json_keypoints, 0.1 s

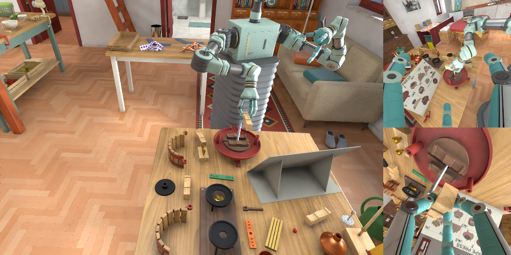R 489 -244 218, 50 -22 -84, 34 94 -4, 23, tips 0 -30 151, 12 8 146, -12 8 146. L 424 78 541, 23 -92 -32, -90 -32 28, 142, tips 0 82 147, 71 -41 147, -71 -41 147. Base. Camera 1367 -901 940, -74 28 -61, 34 94 3
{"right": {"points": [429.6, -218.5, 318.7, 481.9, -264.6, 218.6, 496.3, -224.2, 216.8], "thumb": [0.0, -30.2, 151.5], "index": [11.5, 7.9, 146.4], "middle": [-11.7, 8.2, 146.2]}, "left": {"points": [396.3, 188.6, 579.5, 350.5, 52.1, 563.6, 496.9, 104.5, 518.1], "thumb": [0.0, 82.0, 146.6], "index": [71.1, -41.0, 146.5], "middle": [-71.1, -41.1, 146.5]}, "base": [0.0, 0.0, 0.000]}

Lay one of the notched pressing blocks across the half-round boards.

{"right": {"points": [428.7, -218.4, 276.0, 484.3, -257.4, 176.1, 493.6, -230.5, 174.8], "thumb": [0.0, -12.5, 146.5], "index": [7.3, -3.4, 142.5], "middle": [-6.2, -4.1, 140.9]}, "left": {"points": [396.2, 188.5, 579.5, 350.4, 52.0, 563.6, 496.9, 104.4, 518.1]}}
